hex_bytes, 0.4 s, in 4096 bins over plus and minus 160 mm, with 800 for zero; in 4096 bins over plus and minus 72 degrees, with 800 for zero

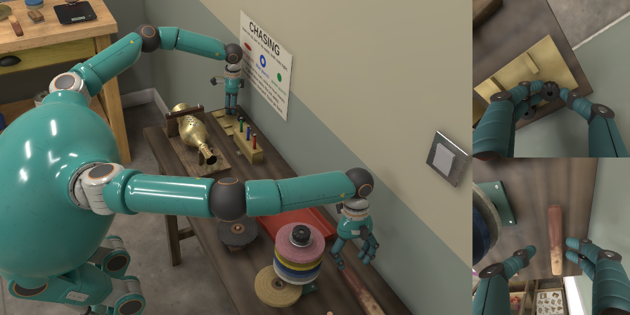R 304 993 777, 8 98 -17, 93 -1 36, 46, tips 0 -32 145, 12 31 146, -12 31 147. L -3 1063 1548, 0 100 -1, 18 1 98, 24, tips 0 21 145, 12 -20 146, -12 -20 146. Base. Camera 1092, 1 64 76, 100 -1 0

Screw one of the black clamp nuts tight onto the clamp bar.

800800800800800800A1B800800800800800800800800800800800800800800800F2B80077E7B38008807BB8008817BB800800800
